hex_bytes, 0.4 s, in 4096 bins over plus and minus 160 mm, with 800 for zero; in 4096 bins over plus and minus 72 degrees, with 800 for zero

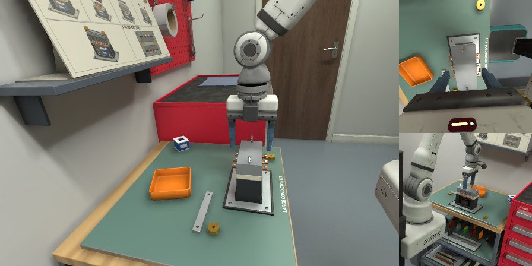R 111 249 478, 0 100 0, 96 0 -27, 76. Base. Camera 1199, -3 40 92, 100 7 0

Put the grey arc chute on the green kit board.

8098029148008008004E3800800800
